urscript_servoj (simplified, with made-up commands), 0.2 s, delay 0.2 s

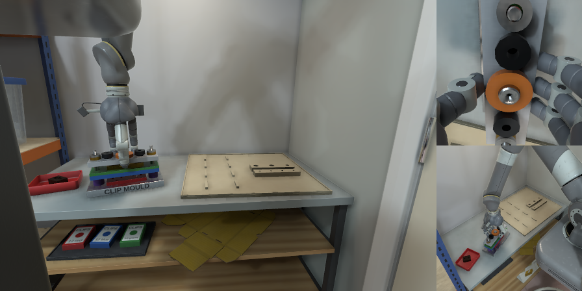R joints 14 54 21 114 -58 25 28, 531 38 99, 1 1 -100, 97 24 1, 49, tips 0 -37 175, 30 35 177, 0 35 178, -30 35 178. Torso joints 996. Camera -124 -149 292, 96 -14 -25, -15 -99 1
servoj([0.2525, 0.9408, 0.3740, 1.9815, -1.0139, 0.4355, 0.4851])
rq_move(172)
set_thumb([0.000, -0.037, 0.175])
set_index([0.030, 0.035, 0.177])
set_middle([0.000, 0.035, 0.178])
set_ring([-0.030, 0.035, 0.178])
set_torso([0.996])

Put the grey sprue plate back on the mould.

servoj([0.2386, 0.9558, 0.3595, 1.9737, -1.0182, 0.4210, 0.5001])
rq_move(197)
set_thumb([0.000, -0.008, 0.165])
set_index([0.030, 0.020, 0.174])
set_middle([0.000, 0.020, 0.174])
set_ring([-0.030, 0.019, 0.174])
